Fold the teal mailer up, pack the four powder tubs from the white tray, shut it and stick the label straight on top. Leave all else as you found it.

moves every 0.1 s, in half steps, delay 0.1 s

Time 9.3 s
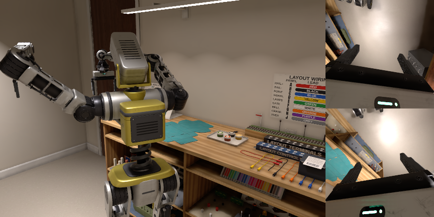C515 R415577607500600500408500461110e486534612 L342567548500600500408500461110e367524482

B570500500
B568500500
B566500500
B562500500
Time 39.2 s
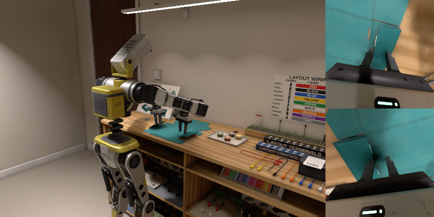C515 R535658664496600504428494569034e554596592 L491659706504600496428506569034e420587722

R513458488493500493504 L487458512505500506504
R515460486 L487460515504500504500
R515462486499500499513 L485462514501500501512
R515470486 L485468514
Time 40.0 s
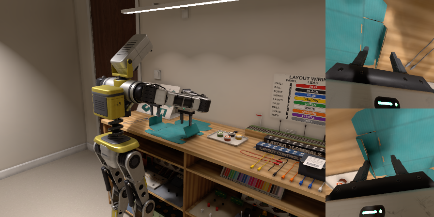C515 R542641656500600500428500569061e557588584 L483641712501600500428501569062e410578725

R447484435510500499500e505490432 L437484444502500490500e435490503
R429498432510502499500e501494436 L435498427502500490500e439496502
R429504435510502499504 L440504427502498490503e446502498
R439532453508500500500 L455530438500498492500
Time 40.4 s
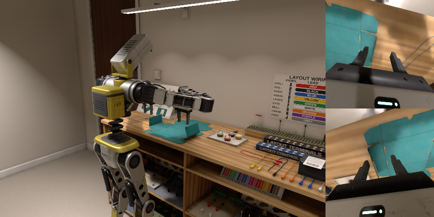C515 R533637644501600506428496569061e558586573 L471637702507600501428504569062e399577725

R454560472506500500509 L473560454499500496510
R472582493501500501500 L494584473
R487588507 L508588488
R496558507 L509556495
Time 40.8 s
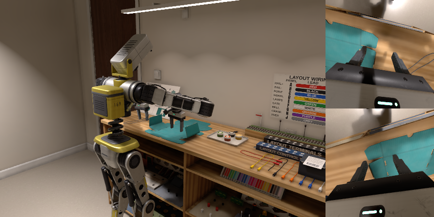C515 R522650637501599511428493569072e556594568 L465650691511599501428507569072e397585724

R497520503 L503520497
hold
R500500500
R506504497500500500504 L503502500501500499503
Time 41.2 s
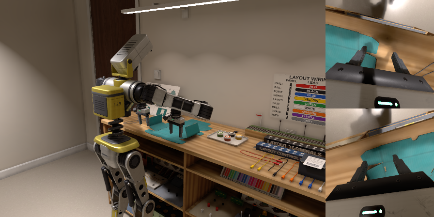C515 R522655638501599511428493569072e555595568 L466655691511599501428507569072e398587724

R522526482 L516512488
R536550469 L529524476500500500504
R531550474 L535530470e554518496
R512536489499500499500 L534532471
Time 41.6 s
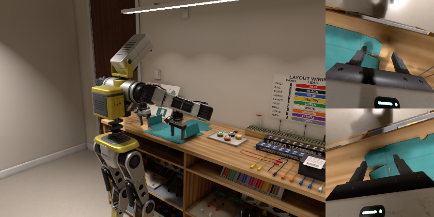C515 R527662633501599510428493569076e554596562 L470659688511599502428507569076e405590724

R500522500 L520530484
R496514504 L507530493501500501500
R494508505 L503522500
R490508510 L503514497
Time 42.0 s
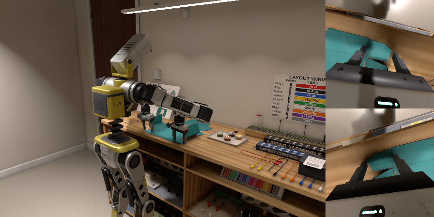C515 R528666633502600510428495569076e554597563 L474665685510599502428506569076e410593723

R485508514501500501500 L506508497
R481506518 L510506493
R487504512 L515506489
R493500507501500501500 L519506485
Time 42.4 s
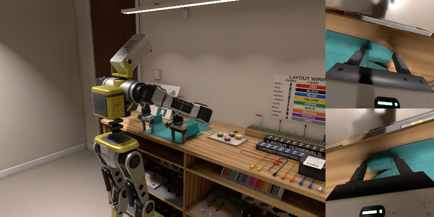C515 R526666635504600508428497569076e554598566 L474666684508600504428503569078e412594722

R493496507 L519502485
R491490508500498500500e504494513 L516500485499502496500
R488480511500498500500 L513494488500502497500
R485472514 L510488488500502500500
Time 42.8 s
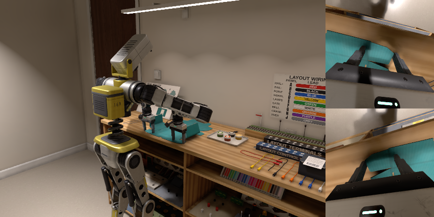C515 R526665634506600506428500570079e555597567 L475666684508600505428502569079e414594722

R480466516 L512480489
R480462516504500504507 L513472485
R491472505505500506500 L518466481496500496507
R509488489507498507500 L518464481
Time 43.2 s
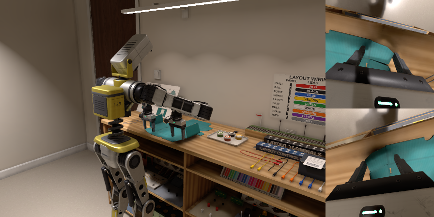C515 R525657636507600506428501570078e556595569 L476662683506600507428500569079e417592722

R523506478510500507500 L503470497
R526520475508500509510 L482484516496502496500
R513534485504500504500 L469504529495500494500e443490509
R500542500501500501490 L472520529495500494500e443496507
